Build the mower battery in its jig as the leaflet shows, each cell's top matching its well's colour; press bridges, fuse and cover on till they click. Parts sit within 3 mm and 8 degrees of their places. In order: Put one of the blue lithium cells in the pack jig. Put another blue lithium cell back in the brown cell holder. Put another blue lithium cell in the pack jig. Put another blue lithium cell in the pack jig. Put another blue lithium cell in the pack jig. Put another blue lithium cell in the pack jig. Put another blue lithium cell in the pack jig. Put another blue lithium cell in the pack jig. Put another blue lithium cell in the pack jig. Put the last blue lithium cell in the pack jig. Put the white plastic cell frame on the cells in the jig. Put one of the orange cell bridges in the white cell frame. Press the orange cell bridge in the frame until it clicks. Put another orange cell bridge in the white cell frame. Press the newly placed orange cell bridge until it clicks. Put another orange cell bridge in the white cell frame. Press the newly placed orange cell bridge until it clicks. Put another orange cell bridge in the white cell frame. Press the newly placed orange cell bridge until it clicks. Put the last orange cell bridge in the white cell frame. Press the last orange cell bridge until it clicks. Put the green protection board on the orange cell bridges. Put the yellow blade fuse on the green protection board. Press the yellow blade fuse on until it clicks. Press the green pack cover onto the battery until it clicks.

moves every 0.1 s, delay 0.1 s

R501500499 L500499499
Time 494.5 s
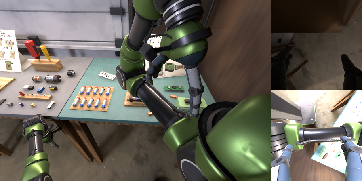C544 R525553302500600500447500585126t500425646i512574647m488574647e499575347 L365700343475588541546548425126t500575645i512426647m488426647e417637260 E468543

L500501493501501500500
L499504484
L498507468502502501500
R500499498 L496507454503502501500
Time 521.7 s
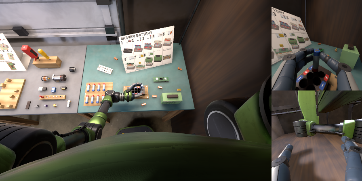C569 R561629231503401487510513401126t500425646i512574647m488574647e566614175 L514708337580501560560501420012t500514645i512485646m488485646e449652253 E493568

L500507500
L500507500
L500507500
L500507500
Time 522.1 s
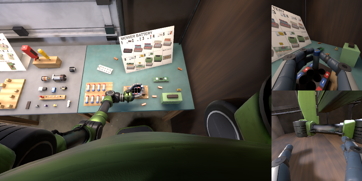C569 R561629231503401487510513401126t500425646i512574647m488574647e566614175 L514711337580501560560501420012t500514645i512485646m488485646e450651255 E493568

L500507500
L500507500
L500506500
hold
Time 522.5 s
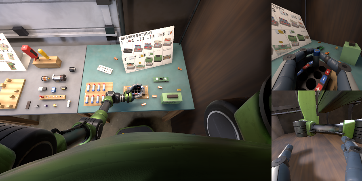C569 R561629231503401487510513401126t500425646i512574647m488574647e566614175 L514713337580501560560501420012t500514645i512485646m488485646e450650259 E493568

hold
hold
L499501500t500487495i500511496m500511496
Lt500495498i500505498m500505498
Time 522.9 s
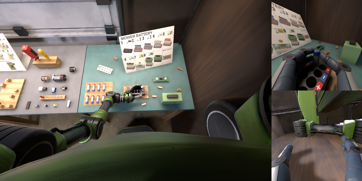C569 R561629231503401487510513401126t500425646i512574647m488574647e566614175 L514714337580501560560501420012t500514645i512485646m488485646e450650260 E493568

Lt500501500i500499500m500499500
L499500499t500502500i500498500m500498500
L496496496t500503500i500497500m500497500
L491493493t500503500i500497500m500497500
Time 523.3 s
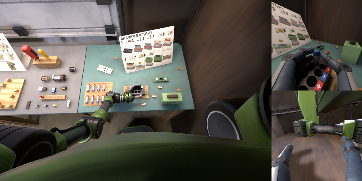C569 R561629231503401487510513401126t500425646i512574647m488574647e566614175 L513714337580501560560501420017t500517645i512483646m488483647e450650260 E493568

L487491490
L487491489t500503500m500498500
L490494492
L495496496i500499500m500499500
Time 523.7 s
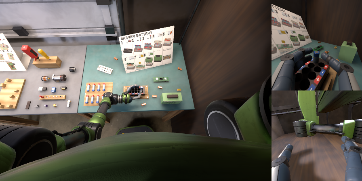C569 R561629231503401487510513401126t500425646i512574647m488574647e566614175 L510712334580502560560501420022t500520645i512480646m488481647e449652253 E493568

hold
hold
hold
hold
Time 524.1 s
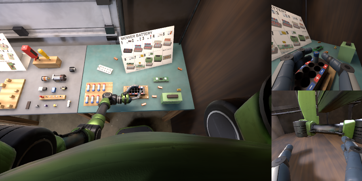C569 R561629231503401487510513401126t500425646i512574647m488574647e566614175 L509711333580501560560501420024t500521645i512480646m488480647e448652251 E493568

L489500503497498502500
L476500507493497505500
L458499512487495508500
L445499516482493511500
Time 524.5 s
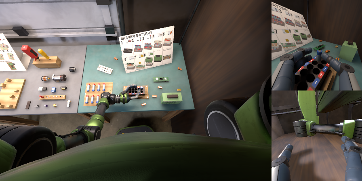C569 R561629231503401487510513401126t500425646i512574647m488574647e566614175 L504711335579507561561499421024t500521645i512480646m488480647e448652249 E493568

L435503518477490514500
L430508517473488517500
L427510512470486517500
L425510505468484517500
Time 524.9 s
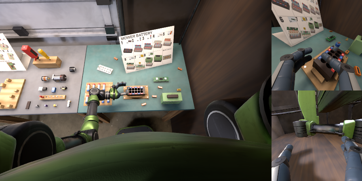C569 R561629231503401487510513401126t500425646i512574647m488574647e566614175 L482713341568536563570490430024t500521645i512480646m488480647e446653244 E493568

L424507498467483516500
L424503494467483516500
L424502490467482516500
L424501488467481516500
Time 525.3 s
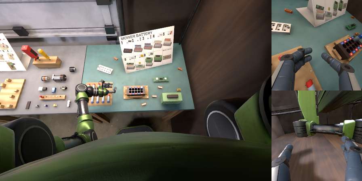C569 R561629231503401487510513401126t500425646i512574647m488574647e566614175 L456716340547570554584481450024t500521645i512480646m488480647e446653243 E493568

L425500484469481515500
L426498481472482514500
L428496477473483515500
L431495474473483516500
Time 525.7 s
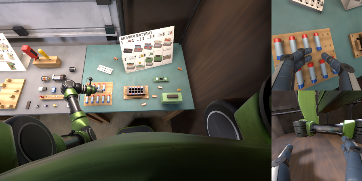C569 R561629231503401487510513401126t500425646i512574647m488574647e566614175 L430717334524591533596483476024t500521645i512480646m488480647e443652246 E493568

L441497474473482516500
L453501478474483514500
L470509485481487510500
L484514493489492507500
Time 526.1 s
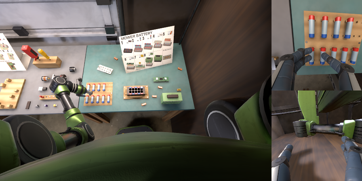C569 R561629231503401487510513401126t500425646i512574647m488574647e566614175 L411717325504600506600496499024t500521645i512480646m488480647e439652250 E493568

L495513497
L499507499498499502500
hold
hold
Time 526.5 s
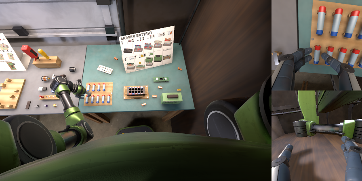C569 R561629231503401487510513401126t500425646i512574647m488574647e566614175 L408721323500600500600500504024t500521645i512480646m488480647e438651252 E493568

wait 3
L502504501
L503508502500501499500
L503512502
L502514502
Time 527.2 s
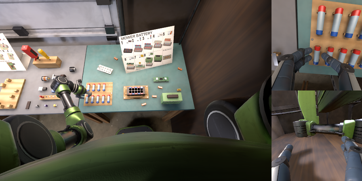C569 R561629231503401487510513401126t500425646i512574647m488574647e566614175 L408722324500600500600500504024t500521645i512480646m488480647e438651253 E493568

L501514501
L500512500
hold
hold
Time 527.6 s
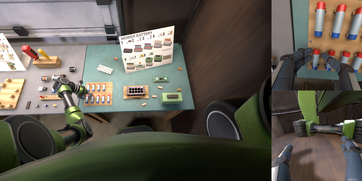C569 R561629231503401487510513401126t500425646i512574647m488574647e566614175 L409726324501600499600499503024t500521645i512480646m488480647e437651254 E493568

hold
hold
Lt500496500i500504500m500505500
L501500499
Li500504500m500505500
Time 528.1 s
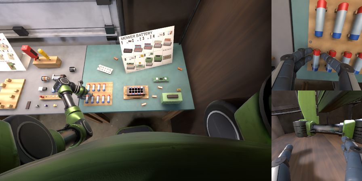C569 R561629231503401487510513401126t500425646i512574647m488574647e566614175 L409727324501600500600500503021t500519645i512481646m488482647e437651254 E493568

Lt500501500i500499500m500505500
Lm500505500
Lt500497499i500504499m500503499
Lt500490497i500509498m500507497
Lt500484494i500514496m500512495
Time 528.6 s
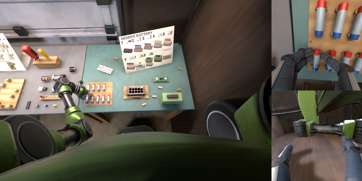C569 R561629231503401487510513401126t500425646i512574647m488574647e566614175 L409727324500600500600500503018t500518645i512481647m488485647e437651254 E493568

Lt500485493i500514495m500513494
L501499500t500486494i500514495m500515494
L501498500t500488495
L501495500
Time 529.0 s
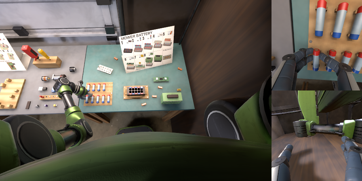C569 R561629231503401487510513401126t500425646i512574647m488574647e566614175 L409727324500600500600500503012t500514643i512484646m488485647e437651254 E493568

L502490500501501499500
L505484502503502498500
L518477504509508493500
L533473506516514488500
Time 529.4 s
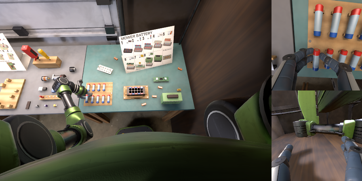C569 R561629231503401487510513401126t500425646i512574647m488574647e566614175 L410723324502600502600498501012t500514643i512484646m488485647e438651253 E493568

L552474508522518484500
L565479509526518482500
L573484509528518481500
L576487508530518481500
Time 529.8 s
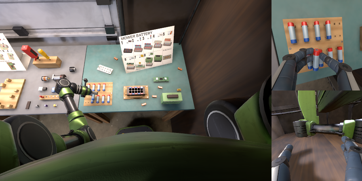C569 R561629231503401487510513401126t500425646i512574647m488574647e566614175 L428715328522595524596483479012t500514643i512484646m488485647e442652246 E493568

L577488507531517481500
L577488507532516481500
L577489506532515481500
L577489505532514482500
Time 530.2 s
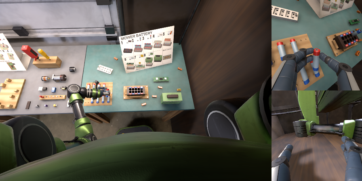C569 R561629231503401487510513401126t500425646i512574647m488574647e566614175 L454711331548574548585476453012t500514643i512484646m488485647e448653238 E493568

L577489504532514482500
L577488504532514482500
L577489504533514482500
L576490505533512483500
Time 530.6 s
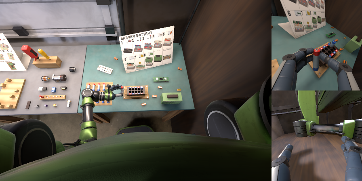C569 R561629231503401487510513401126t500425646i512574647m488574647e566614176 L484705333571536560569483429012t500514643i512484646m488485647e448653235 E493568

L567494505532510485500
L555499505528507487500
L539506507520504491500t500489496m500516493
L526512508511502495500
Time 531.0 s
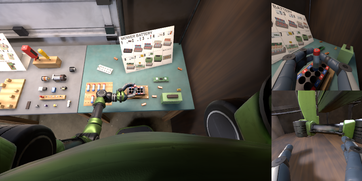C569 R561629231503401487510513401126t500425646i512574647m488574647e566614175 L503703334580506560561497420012t500514643i512484646m488485647e447653241 E493568

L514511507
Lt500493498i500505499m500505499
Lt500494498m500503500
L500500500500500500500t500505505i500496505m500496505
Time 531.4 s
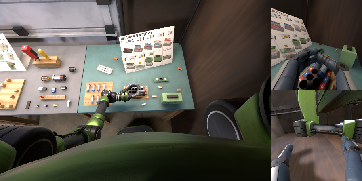C569 R561629231503401487510513401126t500425646i512574647m488574647e566614175 L508706336580500560560500420000t500505641i512495642m488497642e448652250 E493568

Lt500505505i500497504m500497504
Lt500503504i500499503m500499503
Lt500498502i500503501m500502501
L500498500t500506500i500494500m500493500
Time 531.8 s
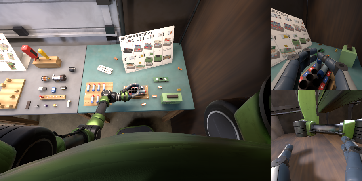C569 R561629231503401487510513401126t500425646i512574647m488574647e566614175 L508706337580500560560500420000t500509645i512493647m488494647e448652250 E493568

L500491500501501501500t500513500i500486500m500485500
L500485500504503502500
L500484500512508506500i500491500
L500488500520514509500
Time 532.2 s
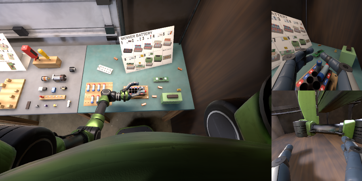C569 R561629231503401487510513401126t500425646i512574647m488574647e566614175 L508703336581500558558503419020t500519646i512482647m488482647e448652249 E493568

L499491500526520513500
L499494500529524515500t500501500
L499495500530526516500
L500497499531527516500
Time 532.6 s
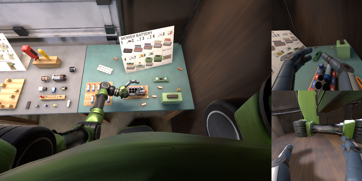C569 R561629231503401487510513401126t500425646i512574647m488574647e566614175 L508700336593498538536536414025t500521646i512480647m488480647e448651254 E493568

L501497499531527515500
L502498499531527515500
L502498499531528515500
L502499499530528515500
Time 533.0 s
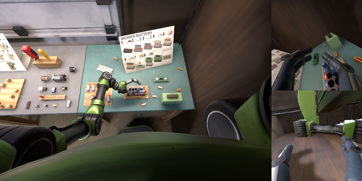C569 R561629231503401487510513401126t500425646i512574647m488574647e566614175 L509699335599507508501569428025t500522646i512480647m488479647e449649263 E493568

L502499499530529515500
L502499500530529515500
L502499500530529515500
L502499499529529515500
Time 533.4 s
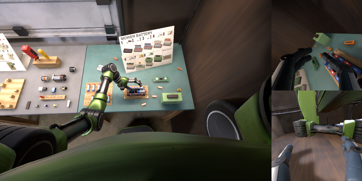C569 R561629231503401487510513401126t500425646i512574647m488574647e566614175 L509700334594527480468587462025t500522646i512480647m488479647e451648268 E493568

L502499499529529515500
L503499499528530514500
L503500499528530514500
L503500499528531514500
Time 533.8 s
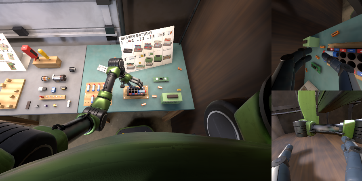C569 R561629231503401487510513401126t500425646i512574647m488574647e566614175 L510700333577551463447585507025t500522646i512480647m488479647e455647269 E493568

L503500498528531514500
L503500498528531515500
L503499497527530515500
L502500497527530515500
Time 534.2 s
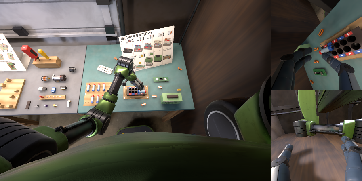C569 R561629231503401487510513401126t500425646i512574647m488574647e566614175 L510701333552576460445565553025t500522646i512480647m488479647e458648266 E493568

L502500497527530515500
L502502497527531515500
L502504497527531515500
L502506497526531515500
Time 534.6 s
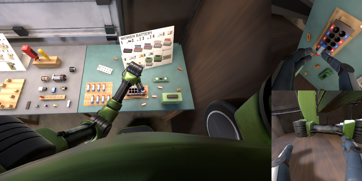C569 R561629231503401487510513401126t500425646i512574647m488574647e566614175 L510702332524593474462534586025t500522646i512480647m488479647e459650259 E493568

L501508497524529514500
L501510497520525512500
L500514498514517508500
L500516499508510504500
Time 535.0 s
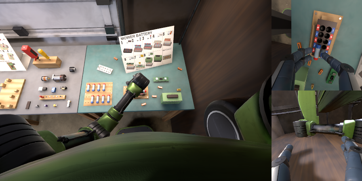C569 R561629231503401487510513401126t500425646i512574647m488574647e566614175 L510705332503600495490505599025t500522646i512480647m488479647e457651251 E493568

L499513499
L500507500
hold
L500501500500500500500
